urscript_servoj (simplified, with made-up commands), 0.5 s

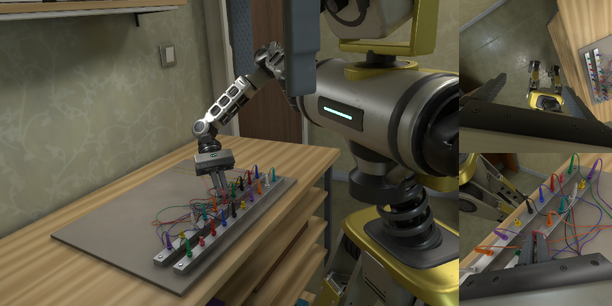R joints 64 106 -104 101 143 -68 -124, 214 -397 862, 1 75 -66, 100 -1 0, 7. L joints 160 40 -113 101 145 -106 58, 294 174 1268, 0 0 -100, 0 -100 0, 110. Torso joints 408. Base. Camera 411 460 1312, -24 -90 -36, -95 29 -10
right: servoj([1.1227, 1.8430, -1.8190, 1.7676, 2.4999, -1.1836, -2.1666])
right: rq_move(239)
left: servoj([2.7841, 0.6984, -1.9694, 1.7686, 2.5264, -1.8427, 1.0189])
left: rq_move(0)
set_torso([0.408])
set_base([0.000, 0.000, 0.0000])

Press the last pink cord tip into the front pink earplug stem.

right: servoj([1.1223, 1.8512, -1.8047, 1.7717, 2.4863, -1.1907, -2.1514])
right: rq_move(215)
left: servoj([2.7847, 0.6979, -1.9692, 1.7676, 2.5268, -1.8436, 1.0186])
